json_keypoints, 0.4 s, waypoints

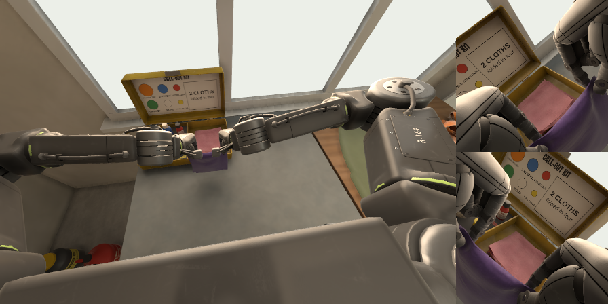R 413 -38 168, -3 15 -99, 98 17 0, 0, tips 14 35 104, 13 49 105, 6 38 54, -8 35 48, -18 34 44. L 412 55 169, -3 -15 -99, -99 17 0, 0, tips 13 -29 104, 15 -43 105, 6 -38 54, -8 -35 49, -18 -35 44. Base. Head -9 56. Camera 121 -10 597, 55 -8 -83, -15 -99 0
{"right": {"points": [415.8, -56.5, 286.6, 402.7, -40.2, 168.0, 422.4, -36.7, 168.0], "thumb": [13.7, 35.2, 104.2], "index": [13.3, 48.8, 104.7], "middle": [5.8, 37.5, 54.3], "ring": [-8.1, 35.3, 48.2], "little": [-18.1, 34.2, 43.9]}, "left": {"points": [415.0, 73.8, 287.2, 402.0, 57.0, 168.7, 421.7, 53.5, 168.7], "thumb": [13.4, -29.1, 103.9], "index": [14.6, -43.1, 105.2], "middle": [5.6, -37.5, 54.5], "ring": [-8.1, -34.9, 48.6], "little": [-18.1, -34.5, 43.7]}, "base": [0.0, 0.0, 0.000], "head": [-0.149, 0.981]}

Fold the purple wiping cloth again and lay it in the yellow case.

{"right": {"points": [420.2, -56.9, 284.6, 406.8, -40.7, 166.1, 426.5, -37.2, 166.0], "thumb": [13.1, 41.7, 101.9], "index": [13.9, 42.7, 102.6], "middle": [5.8, 37.6, 54.3], "ring": [-8.1, 35.5, 48.0], "little": [-17.8, 33.7, 44.5]}, "left": {"points": [419.2, 73.8, 285.3, 406.0, 57.1, 166.8, 425.7, 53.7, 166.7], "thumb": [13.1, -35.1, 102.1], "index": [15.5, -36.0, 102.7], "middle": [5.6, -37.1, 54.8], "ring": [-8.1, -35.1, 48.5], "little": [-17.6, -33.8, 44.2]}}
